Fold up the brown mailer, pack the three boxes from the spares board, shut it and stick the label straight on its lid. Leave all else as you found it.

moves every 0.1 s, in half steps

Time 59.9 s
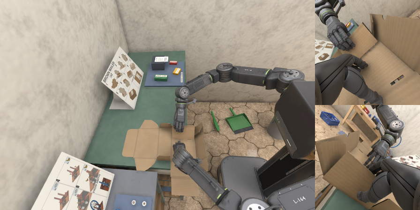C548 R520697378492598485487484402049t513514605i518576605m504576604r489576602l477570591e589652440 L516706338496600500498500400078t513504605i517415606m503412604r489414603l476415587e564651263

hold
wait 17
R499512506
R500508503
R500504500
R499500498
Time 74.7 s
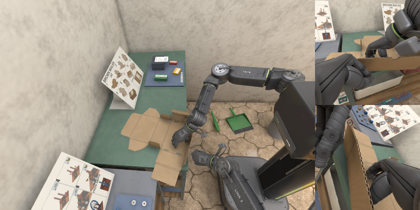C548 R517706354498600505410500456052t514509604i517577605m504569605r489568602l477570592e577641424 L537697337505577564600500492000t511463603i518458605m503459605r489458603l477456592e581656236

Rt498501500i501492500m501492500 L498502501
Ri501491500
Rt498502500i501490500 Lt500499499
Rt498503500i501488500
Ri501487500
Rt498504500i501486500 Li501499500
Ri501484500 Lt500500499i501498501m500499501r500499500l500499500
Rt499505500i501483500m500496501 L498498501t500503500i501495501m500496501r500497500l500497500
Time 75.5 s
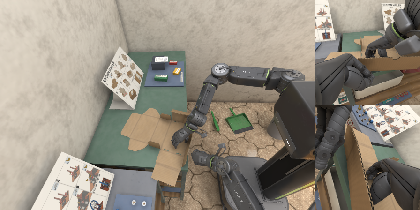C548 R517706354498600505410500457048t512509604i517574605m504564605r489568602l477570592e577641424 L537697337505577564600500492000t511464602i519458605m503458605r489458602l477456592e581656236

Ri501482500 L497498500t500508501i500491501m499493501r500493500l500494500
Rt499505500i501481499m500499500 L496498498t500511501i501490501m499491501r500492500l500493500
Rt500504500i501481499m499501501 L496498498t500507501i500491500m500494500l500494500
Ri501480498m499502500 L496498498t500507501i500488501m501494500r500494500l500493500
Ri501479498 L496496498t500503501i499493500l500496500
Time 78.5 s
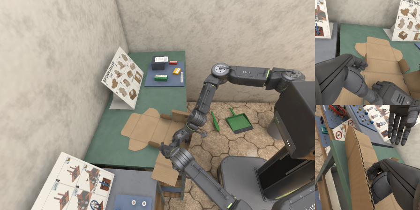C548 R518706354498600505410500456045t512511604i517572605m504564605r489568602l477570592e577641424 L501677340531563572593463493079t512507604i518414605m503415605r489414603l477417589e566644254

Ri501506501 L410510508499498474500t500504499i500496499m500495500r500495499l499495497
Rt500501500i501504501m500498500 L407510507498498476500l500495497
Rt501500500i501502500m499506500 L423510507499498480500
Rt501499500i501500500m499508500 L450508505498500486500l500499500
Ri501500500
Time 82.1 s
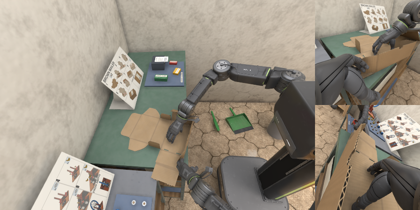C548 R511706366495600502432498426080t513493604i518586605m503585605r489586603l477585587e581641431 L524697321532577556586500450060t513497605i517424605m504425605r489424602l477422591e584656234

Rm500502502 L482500510
L491500505m500498500
hold
Rm500502501
Lm499498500
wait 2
Rm500503501
L497500500
hold
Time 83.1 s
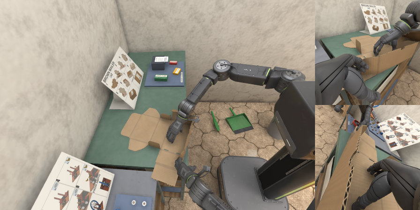C548 R511706366495600502432498426080t513493604i518586605m503585605r489586603l477585587e581641431 L522697322532577555587500450060t513497605i517424605m503425605r489424602l477422591e582657235

hold
Lm500498500
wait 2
Rt499501500 L483500517500494500500m500497500
L469502534500488500500t500498500i500503500m500501500r500503500l500502501
L464502554500474500500t500495500
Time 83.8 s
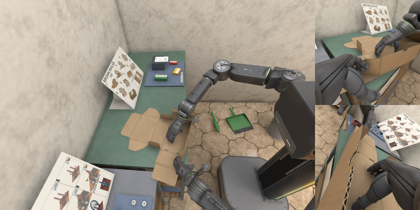C548 R511706366495600502432498426080t513493604i518586605m503585605r489586603l477585587e581641431 L520697323531577556588500452060t513497605i517425605m503425605r489424602l477423591e581657237

L470502567500462500500t501483499i500509500m500505499r500504500l500504501
L487500571500454500500t502469495i500515499m500510499
Rm500504501 L501498572501452502500t503466491i500518497m500513498r500504500l500504500
L512496571501460502500t499508500i501496500m500502500
L517496567503472503500t498518503i501491501m500500501r500505500l500504500e486520530
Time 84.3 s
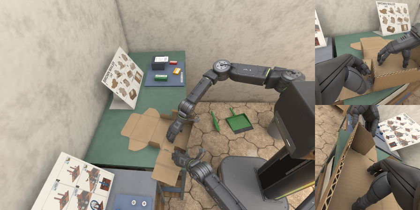C548 R511706366495600502432498426080t512493604i518586605m503585605r489586603l477585587e581641431 L517697337514577562598500478020t511470601i517439604m503435604r489430602l477429592e577657242

L518498558501488502500t499525506e485514528
L518500550501500502500t503515503i500500501m500503501r500505500l500504500
Rt500501500 L515502534500506500500t503509501i500503500m500503500l500504500
L511502519500508500500t502500500i500503500l500501500
Rt501501500 L508502509500508500500t500498500r500503500l500504500
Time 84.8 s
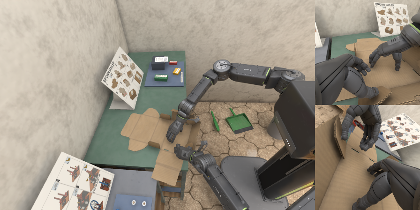C548 R511706366495600502432498426080t512493604i518586605m504586605r489586603l477585587e581641431 L520697344513577562598500479039t513487605i518435605m503436605r489436602l477433592e574659246

Rm499504500 L507500505500508500500t500488498i500505499m500502499r500505500l500505500
Rt501502500 L505500503t501476494i499512498m500506499
L504500502500506500500t502472491i499515497m500508498r500504500l500504500
Rt501504500 L506502501500506500500t503469486i499518495m500511497r500504500l500504500
R502514499 L506502501500508500500i500515495m500510497r500506500l500506500
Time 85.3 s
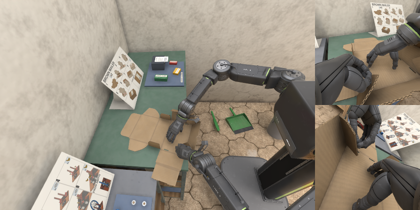C548 R512706367495600502433498426080t512494604i518586605m503586605r489586603l477585587e581641431 L521697345516577562597500474000t514456596i517450602m503446602r489442602l477441592e574658247

Rt502504501 L506502501t502487493i500512496m500509498
L504500499500508500500t501495499i500509497m500504500r500506500l500506500
Rm500503501 L504500499t500500502i500506499m500500502
L506500501500508500500t500505503i500503499m500497502
L506500501t498514507i500493502m500499503r500503500l500503500
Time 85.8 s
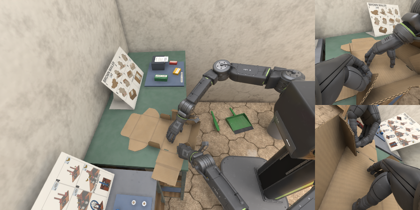C548 R511706366495600502433498426079t512494604i518586605m504586605r489586603l477585587e581641431 L522697345519577561595501470000t514457598i518451603m503450603r489449602l477447592e574657246

L506500501500506500500t499511507m500501502r500504500l500505500
L504502499500506500500r500504500l500505500
L504502499500506500500t500501503m500504501r500504500l500506500
L504502499t500498500m500504500r500504500l500505500
R503510500m499503501 Lt500497500m500505500r500505500
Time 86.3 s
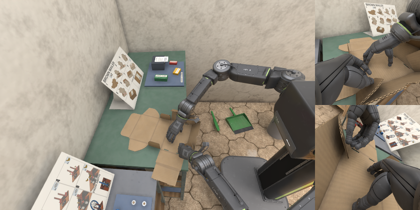C548 R511706366495600502433498426079t512494604i518586605m504586605r489586603l477585587e581641431 L523697345521577560594501467003t513464604i518444605m503454605r489455602l477455592e574657246

R503494500 L502500499500502500500t500497499i500501500m500502499r501500500l500500499
R503476497505498496500m499503501 L502500499t502483493i500509498m500504498r500498500l500497500
R506472495503496497500t502502500m499503501 L509500498500496500500t504470482i499518494m501508496r500498500l500497500
R511474488502490499500t500498500m500500501 L519498495500492500500t505466474i499521491m501510494
R517484486500488500500t499496500m501498500 L528498493500488500500t504476482i499517493m501507496
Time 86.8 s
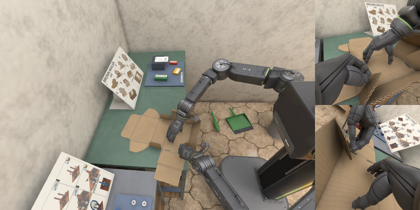C548 R512703366496600504435500424079t514496604i518586605m503588606r489586603l477585587e581639431 L524697344520577561595500468000t513450598i515447604m504459603r489454602l477453592e574657245

R518492485500486500500m501497499 L530498493500486500500t503487491i501512496m500504498
R518496485500486500500 L528500493500486500500t499514506i503499502m500496503r500502500l500503500
R517500483500486500500 L526500491500486500500t499514505i502501502r500503500
R517500483500486500500 L528500493500486500500i500502501m500496502r500503500
R519500482500486500500 L529498491500486500500t498509502i500507500
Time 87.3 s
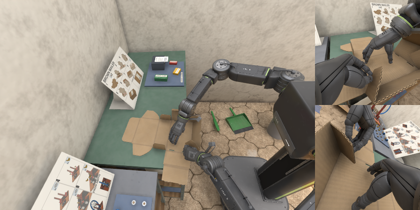C548 R515702362496600503442500419080t513493604i518586605m503586605r489586603l477585587e581640431 L529697343514577562597500477000t514461603i518448606m504456605r489457602l477456592e578660242

R520498483500484500500 L530500493500486500500i500508499
R518498485500484500500 L529500491500484500500i500508500e514510488
R518498485500484500500 L528500493500484500500t500498498i499505498m500502499
R517500483500486500500 L528500493500486500500t502481490i499512494m500506497
R517500483500486500500 L528500493502486499500t505468479i498519489m501510494
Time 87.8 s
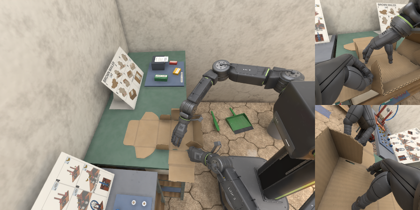C548 R518702359496600503450500413080t513493604i518586605m503586605r489586603l477585587e581641431 L534697341508577563599500487000t512461601i518457605m504457604r489458602l477456592e581662240

R516500484500486500500 L526498491500486500500t506467477i498519489m501510495
R512510490 Lt504479486i498513493m500507496r500499500l500499500
R508520494 L512498495t500498498i499501499m497501499r500495500l500495500
R506530498 L503498497t499514502i500492502m497493501r500492500l499493500
R504534499 L500498497t499515503i501493502m499494502r500494500l500494500
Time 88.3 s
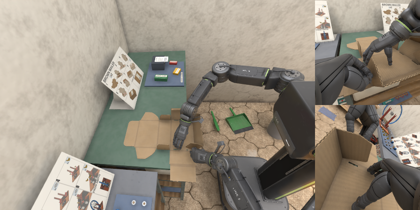C548 R519705357496600503455501411080t513493604i518586605m503586605r489586603l477585587e580643430 L536697340505577564600500492000t512463601i518453605m504454604r489452602l476451592e583664239

R503526500 L497496497t499517503i501490502m499490502r500492500l500493500
L497494497t500508502i501495501m499496501r500497500l501496500
L496494495t500508501i500494500m499493500r500494500l500493500
L495490494t501503500i500498499m500498499r500497500l500497500
Rm500500502 L494480490497502500500t501506500i499495499m500494499r500494500l500494500
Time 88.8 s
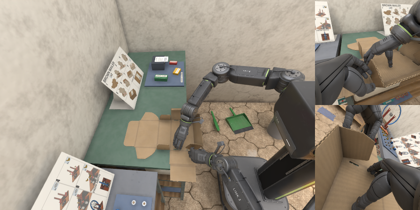C548 R519706357494600501455499411080t513492604i518586605m503585604r489586603l477585587e580644430 L535696339505577564600500492020t512477603i518444606m503445605r489445602l477443592e583663238

Rm500501502 L494468487496502501500t501502501i500498500m500498500r500498500l500498500
L492452481490504501500t500505501i500494500m500494500r500494500l500494500
Rm500501502 L489440475488506502500i500497500r500496500l500497500
Rt500501500 L488430471486508502500t500505500i499495499m501494500r500494500l500494500
L490428469487508500500r500496500
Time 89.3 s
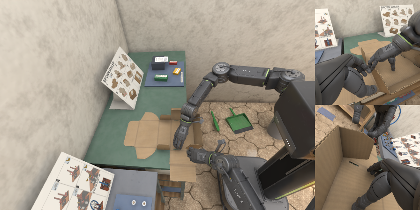C548 R519706357494600501455498411080t513493604i518585605m503585605r489586603l477585587e580644430 L534686335506581558599501489033t512483604i518438606m503438605r489438602l477436592e582657236

L494446477490506501500
Rm500502502 L497466487t501501500i500499500m500499500
hold
Rt500502501
hold
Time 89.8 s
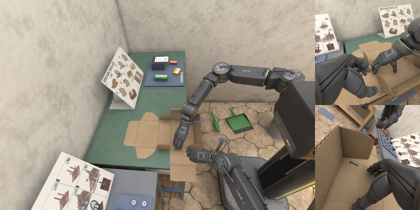C548 R519706357494600501455498411080t513493604i518586605m503585605r489586603l477585587e581644430 L533681332507583555599501487036t513485604i517437605m504436605r489436602l477435592e581652235

hold
R499494506e497488497 L485498513503498495500t500503500i500497500m500497500r500497500l500497500
R497474515e501478504 L471496527507496489500
R499470543m500502501e512478524 L458492537511496485500t500505500i500495500m500495500r500495500l500495500
R500474568t500499500e521482537 L455490543513496484500t500502500i500498500m500498500r500498500l500498500
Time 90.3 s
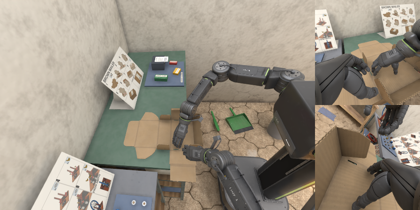C548 R519704360495600502455500411080t513494605i518586605m503587607r489586603l477585587e581642431 L528681336511580558599495488043t513488604i517433605m504432605r489432602l477430592e579652238

R505492574m500499499e527500542 L458488546513496484500t500505500i500495500m500495500r500495500l501497500
R507514565e520508530 L459488547513494484500t500502500i500498500m500498500r500498500l500498500
R505534543e513520515 L455490546513494484500t500506500i500494500m500494500r500494500l501496500e464498551
R504544523m500499499 L453490544513494484500t500502500i500498500m500499500r500498500l500498500
R502534509 L453490544513494484500t500507500i500494500m500494500r500494500l500495499
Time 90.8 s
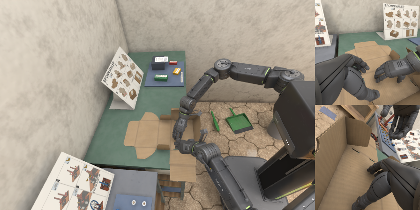C548 R519706370495600502455499411081t513493604i518586605m504587604r489586603l477585587e585643437 L520678345517574565598485491053t512493604i518428605m503428605r489427602l477426592e572652246

R503526503 L453490544513494484500t500502500i500498500m500499500r500498500l500498499
L452492545511494483500t500507500i500494500m500493500r500494500l500494498
Rm500498502 L448494544511494483500t500502500i500498500m500498500r500498500l500498499
L442496540510494481500t500507500i500493500m500493500r500493500l500494498
L437498534507496481500t500502500i500498500m500498500r500498500l500498499
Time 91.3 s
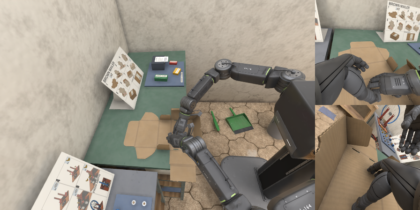C548 R519706370494600501455499411081t512492604i518586605m504587604r489586603l477585587e585644437 L512677353523567571597475492065t512499604i518422605m503422606r489422602l477421590e566652257

L427502525505496478500t500507500i500493500m500493500r500493500l500494498
Rt501501500m499498503 L418504517502498477500t500503500i500498500m500497500r500498500l500498499
Rm499497503 L411506512501498476500t500506500i500494500m500493500r500493500l500495498
L410508508498498476500t500503500i500498500m500497500r500497500l500498499
Rt501502501 L414510507498498476500t500505499i500494499m500494500r500494500l499494497
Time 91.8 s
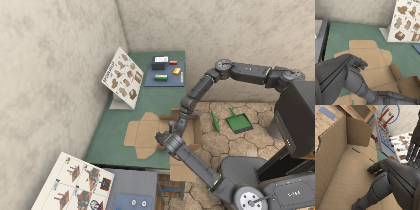C548 R519706370494600501455498411081t513492604i518586605m504587605r489586603l477585587e585644437 L498677356532562572592461493081t512507604i518414605m503414606r489414602l477416588e561650273

L419508506499498477500
Rm498497503 L437508506497500481500
Rt500503501 L461506504498500488500
hold
Rm498496503
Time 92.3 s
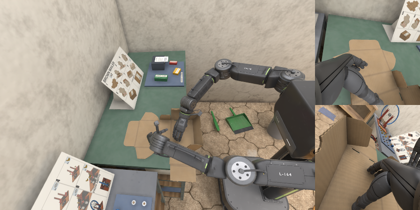C548 R519706370493600501455497411081t512493604i518586605m504587605r489586603l477585587e585644437 L487678358539558571586450493081t512510603i518412605m503410606r489410602l476412586e560643295

hold
hold
hold
Rm498496502 Lt500501500i500497499
Rt501502501 Lt501506497i500491496m500496497r501498499
Lt500513493i500484491m500489493r501492496l500496497
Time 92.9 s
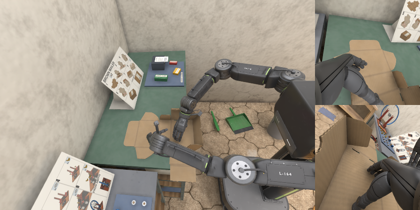C548 R519706370493600500455497411081t512493604i518586605m503586606r489586603l477585587e585644437 L487678358539558571587450493081t512512603i518410604m503410605r489410602l476412586e560643296

Rm498495502 Lt499517489i500482488m500484490r500487492l499490492
Lt499515489i500484488m500484489r500486490l499487489
Lt499510492i500492493m500488491r500486489l498486487
Lt500505495i500495493r500490492
Rt501503501 Li500497496
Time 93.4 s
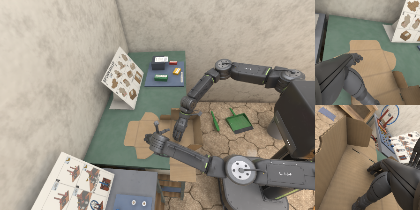C548 R519706370493600500455497411081t512492604i518586605m503586605r489586603l477585587e585644437 L487678357539558571587450493081t512531590i518392591m503390591r489390588l475397572e560643296

Lt501501499l499497496
Rm498495501 L500516500
L502542499
L504566499
L504582499
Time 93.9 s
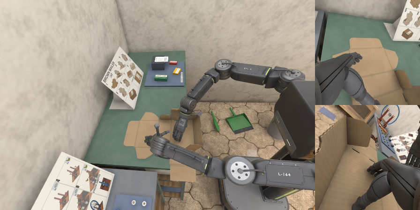C548 R519706370494600501455498410081t512492604i518586605m503586605r489586603l477585587e585644437 L487684357539558571587450493081t513531589i518390589m503389591r489389588l474396571e560645296

Rt502504501 L514576498
L527556498
L541530497e506544414
L550508495
Rm499494503 L553490495
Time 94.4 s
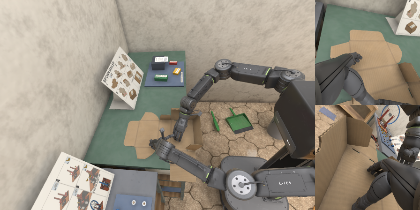C548 R519706370494600501456498410081t512492604i518586605m503586604r489586603l477585587e585644437 L493692357538559571587451494081t513531589i518390589m503389591r489389588l474395571e561653287

L551476496
L551466496
Rt502505501 L554458496
L549462496
L534474497
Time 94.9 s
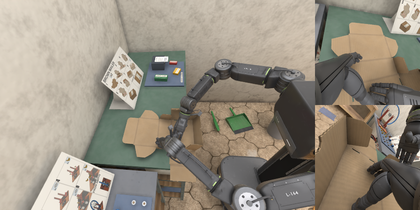C548 R519706370493600501455498410081t513492604i518586605m504586605r489586603l477585587e585644437 L501686356538559571587451494081t513531589i518390589m503389591r491387586l474395570e562654274

Ll500499499
Lr498502502
Rt502506501 Lr497503503
Ll501500500
Rm498493502 Lr497504503
Rt502507501 L498508501
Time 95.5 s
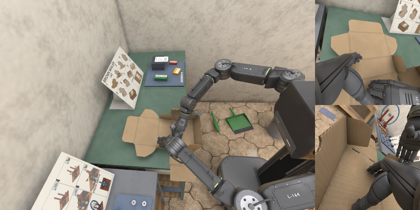C548 R519706370493600501456498410081t513492603i518586605m504586605r489586603l477585587e585644437 L504684356539559571587451493081t513531589i518390589m503389591r491388587l473394569e562654271

Rt501506501 L496520501r496504503l502501501
Rt501505501m498493503 L506520501500498500500
L524510501501498502500
L546502498502500506500r495503503
L561498498503500510500e520504439
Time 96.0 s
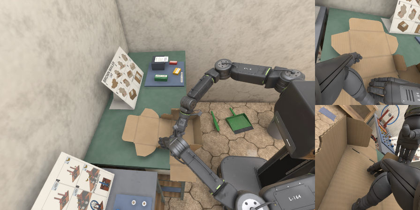C548 R519706370493600501456497410081t513493604i518586605m503586605r489586603l477585587e585644437 L505685355537560571588454493081t513531589i518390589m504389591r492388587l473392566e563654269

L558500498503500510500r494504504l502503504e518504446
Rm498492502 L544502500r493504504l503504506
L521500500r497501501l502502504
Lr499499499
hold
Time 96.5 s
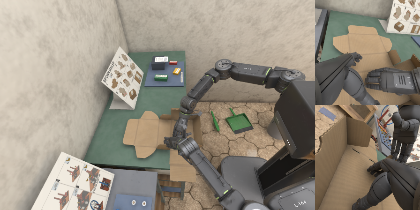C548 R519706370493600501456497410081t512492604i518586605m503586605r489586603l477585587e585644437 L513685355534561572591458493081t513531589i518390589m503389591r488392590l474395570e565655262

Lr499498498l501500500
Rt502505501 Lr499497497
L500484500500500500500
Rm499492502 L503452500500500503500r499497497
L513442500502500512500r500497498l501501501
L530458498502500524500r501499500
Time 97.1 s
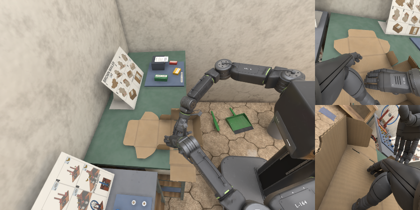C548 R519706370493600501456498410081t512492604i518586605m503586605r489586603l477585587e585644437 L513680355533561572591460493081t513531589i518390589m503389591r488388587l475396571e565653261

L546488498502500537500r502500501l500499499
L556510498503500544500
L561518498503500547500
L563520497504500549500
L564522499504502549500
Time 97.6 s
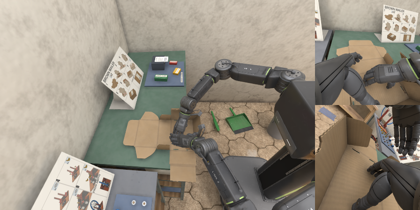C548 R519706370493600501456498410081t512493604i518586605m503586605r489586603l477585587e585644437 L522680354515567573599486493081t513531589i518390589m503389591r490388588l474395570e570657252

L564524499506502547500
Rm499491502 L552534500506502547500e543560474
L534552500506500547500e548570483
L511558501503500541500
L486548502503500529500
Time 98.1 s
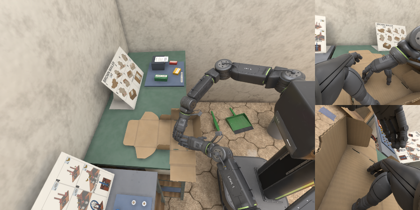C548 R519706370493600501455498410081t513492604i518586605m503586605r489586603l477585587e585644437 L531687354494566575598517492081t513531589i518390589m503389591r490389588l474395570e578668248

L469530503501500517500
L456514503
L459508503t497499500
Rt503504501 Lt495499500
L484500503499500496500t491498501
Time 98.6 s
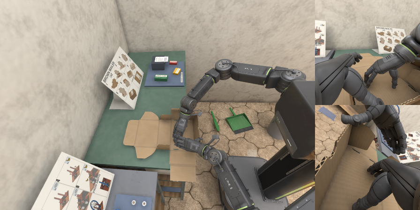C548 R519706370493600501455498411081t512493604i518586605m503586605r489586603l477585587e585644437 L525690354490565576597524492081t521532588i518390589m503389591r490388588l474395570e578670249

L503484503498500486500t491499501
L501466502497498474500t489498501
L484450503498498463500t490498501
L459446503496500454500t496499501
L432454502496500449500t501500500
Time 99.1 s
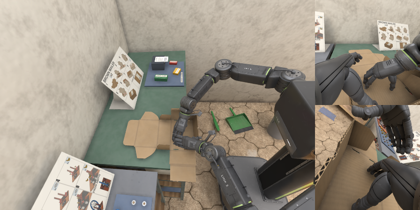C548 R519706370493600501455498410081t513492603i518586605m503586605r489586603l477585587e585644437 L523684355501567575599507492081t509530589i518390589m503389591r490388588l474395570e573662250

L412466503495500447500t503501500e446414545
L402474504496500446500t503501500
L393476506496500446500
L386478507496500446500
L387484508497500450500
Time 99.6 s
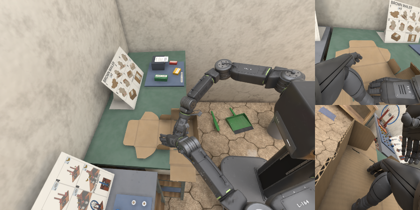C548 R519706370493600501456498410081t513492603i518586605m503586605r489586603l477585587e585644437 L506679355525565572595471493081t512531589i518390589m503389591r490388588l474395570e564649263

Rt502505501 L396492509498500454500
L408502509498498460500
L438528507498498470500
L468554506
L493578504
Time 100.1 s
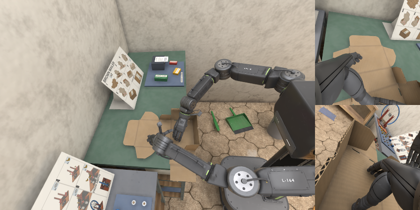C548 R519706370493600501456498410081t513493604i518586605m504586605r489586603l477585587e585644437 L490680357541557571585448493081t512531589i518390589m503389591r490388588l474395570e559645288

L502586499
L504568499
hold
L500518500500500500500
L500508500
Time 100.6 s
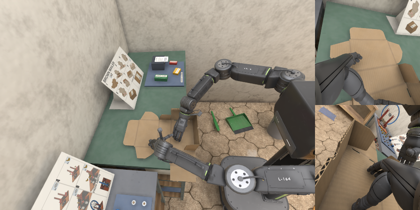C548 R519706370493600501456498410081t513493604i518586605m503586605r489586603l477585587e585644437 L491691357541557571585448493081t512531589i518390589m503389591r490388588l474395570e560650290

Rt501504501
hold
L503502500
L516506500499500496500
L531508500499500493500
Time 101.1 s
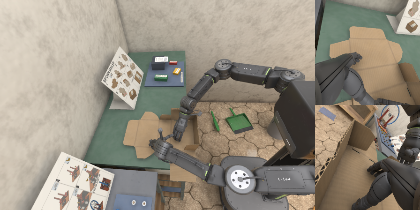C548 R519706370493600501455498411081t513492604i518586605m503586605r489586603l477585587e585644437 L492692357541557571584447493081t512531589i518390589m503389591r490388588l474395570e560651290

L538506499498500491500
L540498498e503504448
L540488498500502497500e504498445
L541480497501502502500
Rm498491503 L546474496501502504500
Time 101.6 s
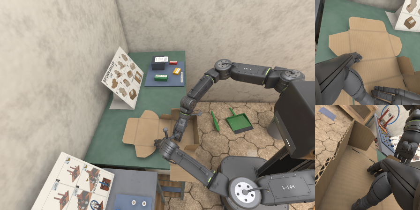C548 R519706370493600501455498410081t513492603i518586605m504586605r489586603l477585587e585644437 L499690356543556571584446493081t512531589i518390589m503389591r492385585l474395570e561652280

L551472496501500507500r498504502
L560474497501500510500r497506504
L563480497503500513500r497508506
L553488498503500510500r496508507
L536496499r496509508
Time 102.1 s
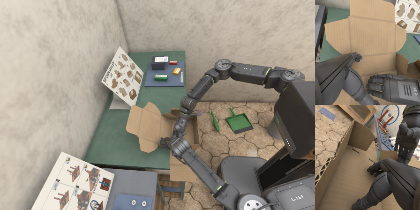C548 R519706370493600500456497410081t513492603i518586605m503586605r489586603l477585587e585644437 L508685355537560571588454492081t512531589i518390589m504389591r494386584l474394569e563651266

Lr493510508
Lr492508507
Lr494506505
Lr493504504l502502503
Rm499492502 L505508503500498497500r493503503
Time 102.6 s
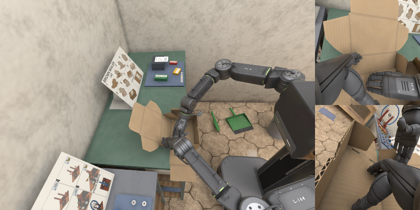C548 R519706370493600500456497410081t512492603i518586605m503586605r489586603l477585587e585644437 L510685355537560571589455492081t512531589i518390589m503389591r493394590l472393567e563651265

L520508502501498504500r492501502
L540510501502498514500r491499500l503503504
L557516497503498526500l504504505
L567522496506498532500r490499499
L568528498507500533500r490498499l505505506e529520447
